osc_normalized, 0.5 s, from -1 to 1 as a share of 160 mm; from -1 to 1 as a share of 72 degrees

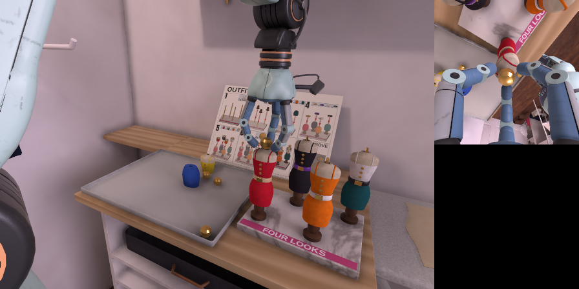R 353 -290 211, -1 0 -100, -93 37 1, 34, tips 0 -25 147, 22 13 147, -21 12 147. Base. Camera -143 -244 385, 93 11 -36, 13 -99 3

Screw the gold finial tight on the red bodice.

[0.004, 0.000, 0.006, 0.006, 0.004, 0.821, 0.50, 0.000, 0.000, 0.000, 0.000, 0.000, 0.000, 0.000, 0.000, 0.000, 0.000, 0.000, 0.000]
